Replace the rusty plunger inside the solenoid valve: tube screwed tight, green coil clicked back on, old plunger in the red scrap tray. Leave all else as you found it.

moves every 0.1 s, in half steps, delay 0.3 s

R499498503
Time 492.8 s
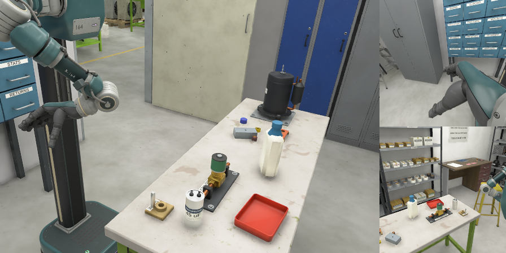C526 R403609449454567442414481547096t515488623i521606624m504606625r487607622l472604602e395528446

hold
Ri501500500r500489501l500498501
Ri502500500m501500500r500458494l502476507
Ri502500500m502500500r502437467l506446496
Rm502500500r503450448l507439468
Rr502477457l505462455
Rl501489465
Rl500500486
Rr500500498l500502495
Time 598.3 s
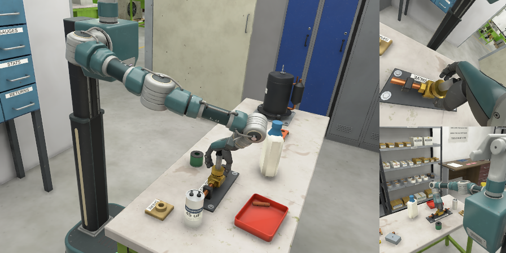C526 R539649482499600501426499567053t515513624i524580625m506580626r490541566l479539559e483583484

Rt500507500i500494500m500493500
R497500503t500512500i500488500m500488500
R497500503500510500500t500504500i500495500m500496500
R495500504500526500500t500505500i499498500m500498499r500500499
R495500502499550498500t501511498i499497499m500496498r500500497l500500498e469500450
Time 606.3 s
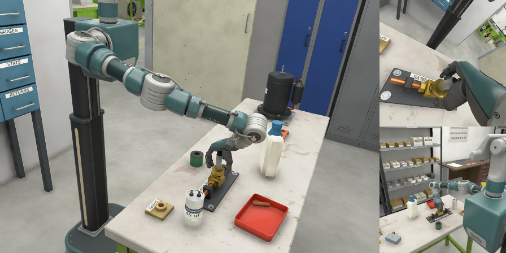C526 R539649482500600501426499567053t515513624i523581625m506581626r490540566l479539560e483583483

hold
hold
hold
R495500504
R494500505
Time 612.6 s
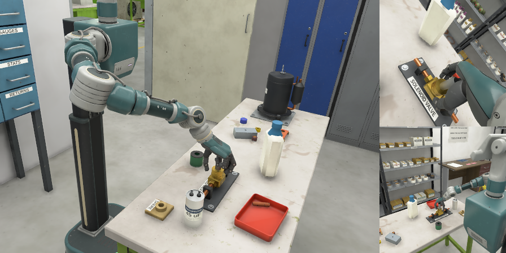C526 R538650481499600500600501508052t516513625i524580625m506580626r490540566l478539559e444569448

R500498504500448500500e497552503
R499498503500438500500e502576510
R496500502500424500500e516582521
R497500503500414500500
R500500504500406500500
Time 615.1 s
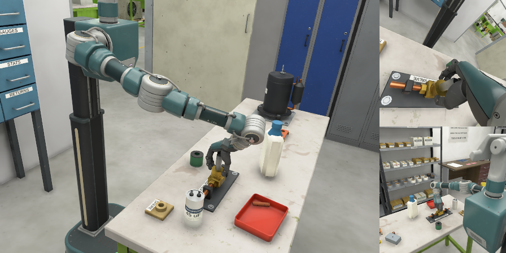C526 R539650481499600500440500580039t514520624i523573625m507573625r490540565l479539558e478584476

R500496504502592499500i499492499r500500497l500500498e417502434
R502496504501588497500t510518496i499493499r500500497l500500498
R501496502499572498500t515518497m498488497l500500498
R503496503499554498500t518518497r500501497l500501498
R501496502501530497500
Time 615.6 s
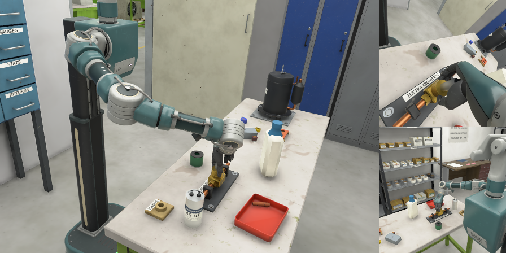C526 R538650481499600500510500599035t506522623i525570625m507574625r490540561l479540555e460585459

Rt520519497l500501498
R497498503500504500500
Rt520518496i496492498r500501499l500501499
hold
R497498503500506500500t521522495i496490498m499488496r499501499
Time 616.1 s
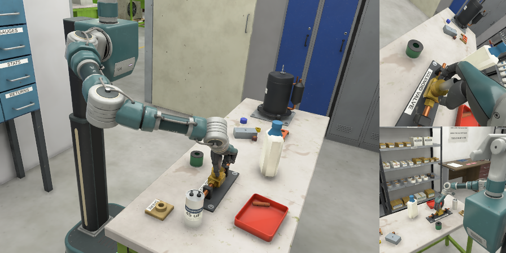C526 R539650481500600501547499588034t505523623i525570625m506572625r490541557l478541552e450585453

R497498503500512500500t523525493i496488497m499486495r499501499
R497498503500520500500t523527492i496487497
R497498503497528499500r500501499e486488489
R501498502497534499500t519527492i497488497
R503498501500532500500t518528491m500484495
R502498499500528500500
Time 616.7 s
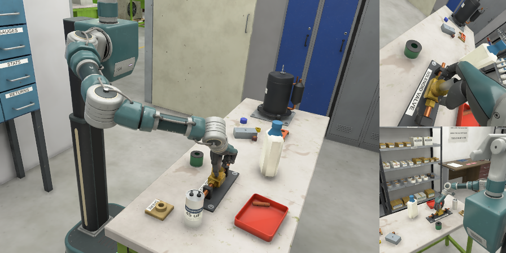C526 R538650481500600501554500584035t511522624i524570625m505573625r490542556l478542551e448583452

R505498496499518498500t510525492
Rt506522493i497491497
Rt497515496i497494498
Rt496513497m500487496
Rt497509498i499497499m500491497
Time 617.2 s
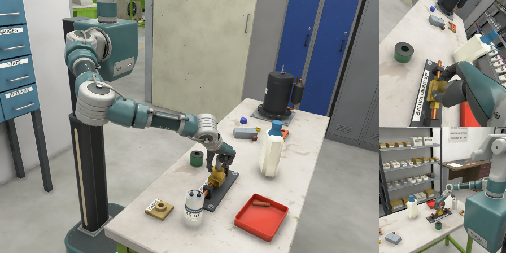C526 R538650482499600501569500572026t526528623i524566624m505572625r490543556l478542551e445582450

Rt500503499i500499500m500497499
R505496491497504499500t502501499i501500500m500501500
Rt501500500i500501500m500501500
Rt501499500i499502500m500501500
Rt500498500i499502500m500501500
R505496496t498492500i499507500m500505500r500499502l500499501
Rt494486501i500515500m500512500r500499504l501498503
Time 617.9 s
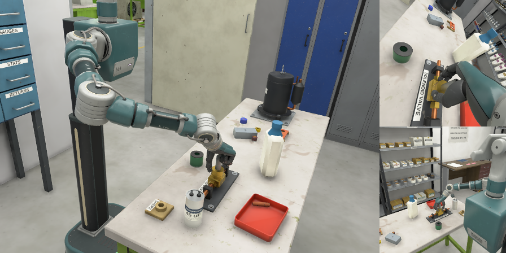C526 R538650482499600501570500571031t526526623i525568625m505575625r490543556l478542551e445582450

Rt492482501i499522500m501516500l501497504
Rt492481501i498521500m501517500r500499506l501499505
R497494503i499512500m501509500
R497488503t497492500i499503500m500503500r500500503l500500502
R499478503r500500502l500500502
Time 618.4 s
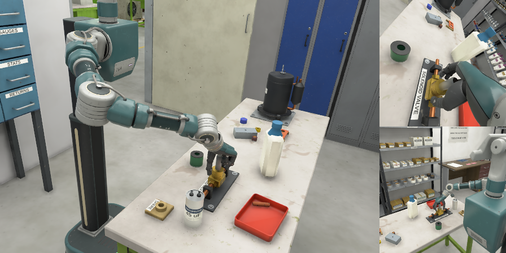C526 R539649481500600500571500570071t519506625i524592625m506592626r490541561l479539555e445582450

R499460503r500500502
R499442503t499500500l500500502
R500430504e499466494
R498426505503504501500r500499501
R491442515509514500500
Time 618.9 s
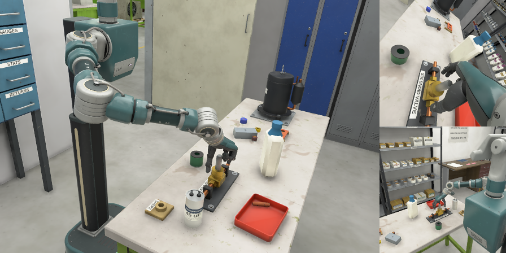C526 R538643481500600500571500570082t516498625i523595625m506595626r490541565l478539559e444580449

R485464524514524502500l501500500
R480484529520530504500
R481496531520532504500
R481502531520532504500
R480500533521532502500
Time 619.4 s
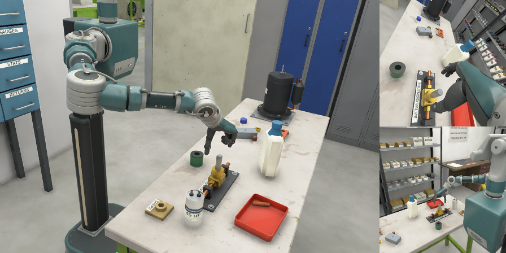C526 R536628485499600508579496561082t515498625i523595625m506595626r490540566l479539559e440573447

R480500533521532502500e473496493
R479502531520532504500e475494494
R480502533520532504500e478496495
R480502533521532503500e478496495
R479500531521532503500e476502496
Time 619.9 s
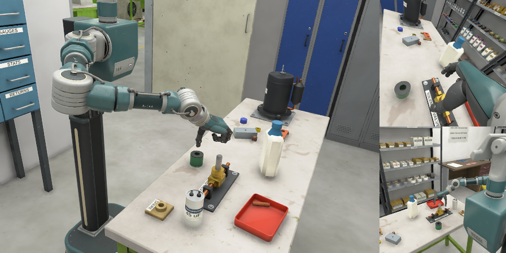C526 R531629494502596528595489529082t515498625i523595625m506595626r490540566l479539559e431572444

R477500532521532503500e476504496
R478502534520532504500e479510497
R478502534520534504500
R478504534520534506500
R480506533521532503500
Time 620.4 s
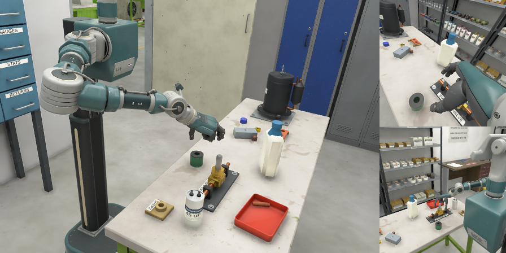C526 R526629502510590543599489501082t515498625i523595625m506595626r490540566l479539559e426572443

R480512533521532503500
R479522531520532504500
R482540528517526503500
R486556522512520501500
R492560512507512501500
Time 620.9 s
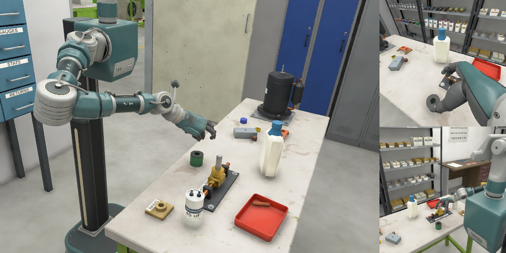C526 R521631510522581555595496469082t515498625i523595625m506595626r490540566l479539559e421580443

R498550505
R499534503
R499520503
hold
R499502503
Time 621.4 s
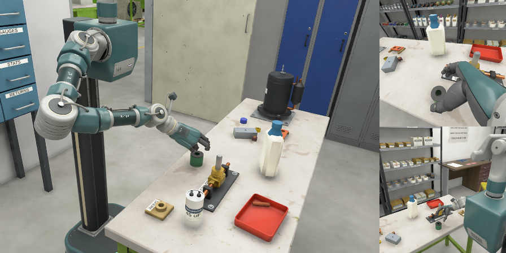C526 R519646514528576558590500457082t515498625i523595625m506595626r490540566l479539559e419593447

hold
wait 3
R501498502e504490498
hold
hold
R499500503
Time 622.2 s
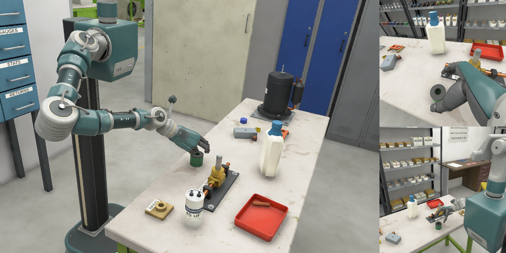C526 R519647514528577558590500457082t515498625i523595625m506595626r490540566l479539559e419594447

hold
Rt500499500i500499500
R500504504t500504500i500494500m500496500
R501512506t500504500
R503522507i500494500m500496500
R505532511t500503499i501494500m500495499
R504538514t500503499i501494500
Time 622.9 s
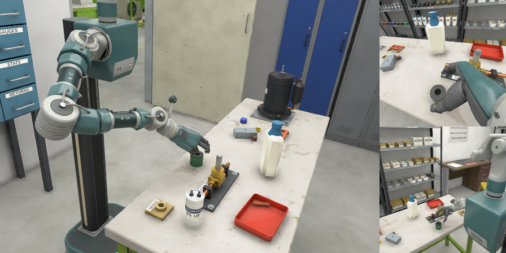C526 R519647514528577558590500457080t515499625i523593625m506594626r490540566l479539559e420593447

R503538512t500504500i500494500m500495500
R503536512t500506500i500494500m500495500
R503534512t500506500i500495500m500495500
R502528510t500505500i500495500m500495500
R501518506t500505500i499500500m500495500
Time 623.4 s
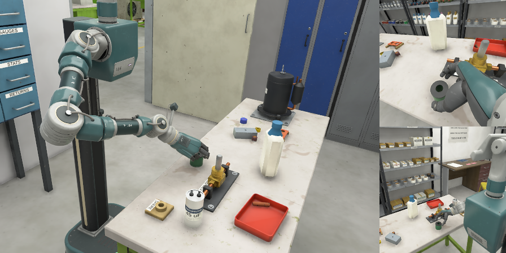C526 R521657516528577558590500457064t515506624i524582625m506586625r490540566l479539559e421601450

R500508504t500505500i500501500m500495500
Rt500505500m500495500
R499500503t500504500m500499500
Rt500504500i500498500m500499500
Rt500511499i499494500m500495499r500501498l500500498
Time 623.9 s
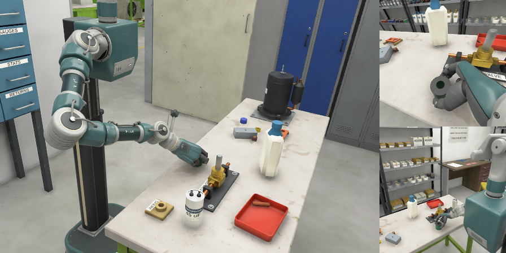C526 R522662517528577558590500457051t515513624i523579625m506579625r490540566l479539559e422604452

Rt501517497i499491499m500491498r500500497
Rt501518497i499492499r500500497l501500497
Rt501519497i499491499m500489498r500500497
Rr500500497l501501498
R499494503r500500497l500500498
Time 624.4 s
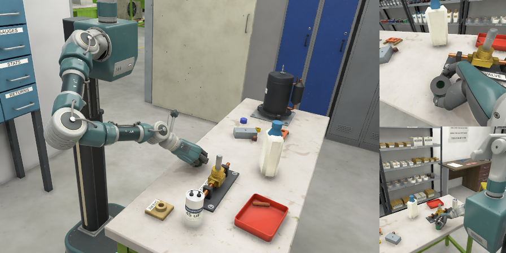C526 R522662517528577558590500457046t516516624i524577625m506578625r490540563l479539557e422604452

R499484503r500500497l500500498
R501462502e505474487
R501440502r500501497l500501498
R499420503
R499406503
R499398503r499501499l500501498
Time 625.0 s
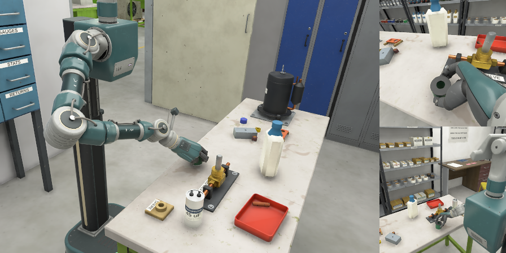C526 R522659517528577558590500457046t515516624i523577625m506577625r490540559l479540554e422602451

R501398502e505444482
R507408490500506500500e504448485
R513422470500518500500r500501499e498462490
R519448454500526500500e493480494
R524478445498532501500e497494497
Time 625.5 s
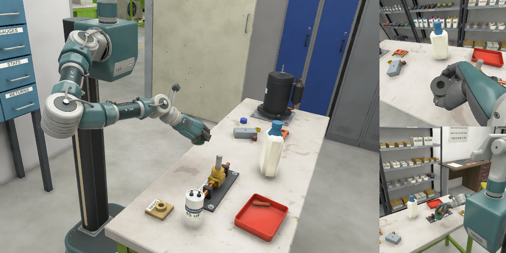C526 R522634517528577558590500457046t515516624i523577625m506577625r490541557l478541551e423589446

R527496439498536501500e503502501
R528498441500536500500e505506502
R527498439499536498500e508504503
R527498439499536498500
R526498442500534500500
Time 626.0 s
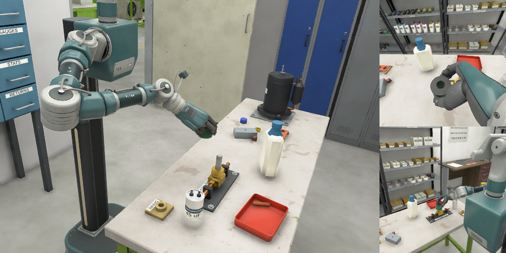C526 R528623504541577549576500435046t515516624i523577625m506577625r490542556l478541551e424585445

R526498446498534501500
R521502455498530501500
R516510467500522500500
R508514479500514500500
R503514492
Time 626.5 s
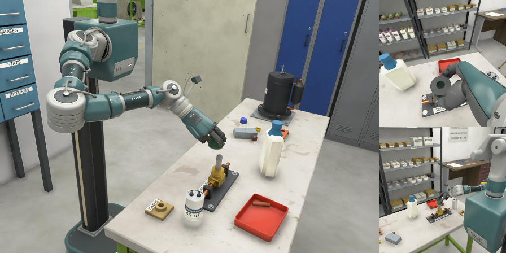C526 R536623486555577533551500414046t515516624i523577625m506577625r490542556l478541551e427586446

R500508500
hold
hold
R497504503
R498512501
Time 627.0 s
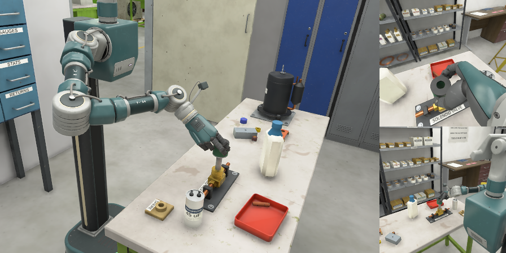C526 R538626480558577527541501409046t515516624i523577625m506577625r490542556l478541551e429589447

R498520501
R499524503
R497530503
R499534503e499508503
R497536503
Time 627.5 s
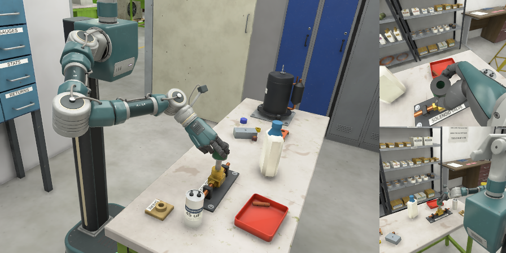C526 R538630480558577527541500409046t515516624i523577625m506577625r490542556l478541551e429590447

R499532503
R497526503
R497516503
R499506503
R499500503
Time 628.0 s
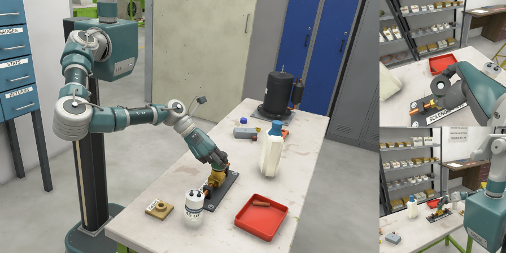C526 R538640480558577526541500409046t515516624i523577625m506577625r490542556l478541551e429594449

R499500503
hold
Rt502524495i500490498m499488496r500501500
R499506503t503537489i499483496m499481494l500500501
R499514503t504542486i499480496m499479493
R497522503t503544485i498480496m500478493
R497530503i498480495
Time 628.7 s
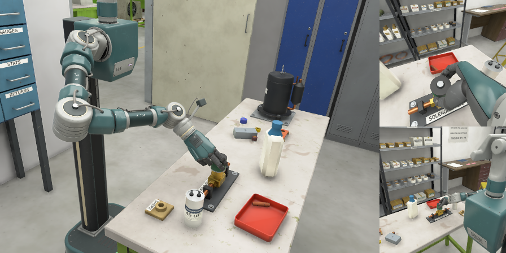C526 R538641480558577526541500409046t515516624i524576625m506577625r490543556l478541551e429595449

R499538503l500500499
R499546503t501543485i497479495m499479494
R499550503
R500554504
Re505512506
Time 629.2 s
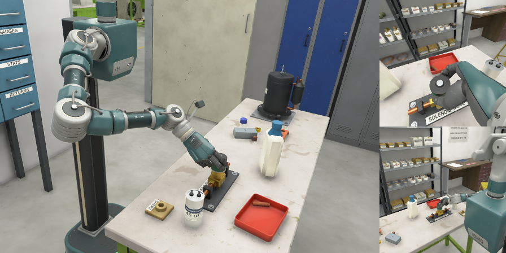C526 R538642480560575526541499409044t520517624i526575625m507576624r490543556l478542551e428596449

hold
R502544504
R502534504
R502522504
R502510504
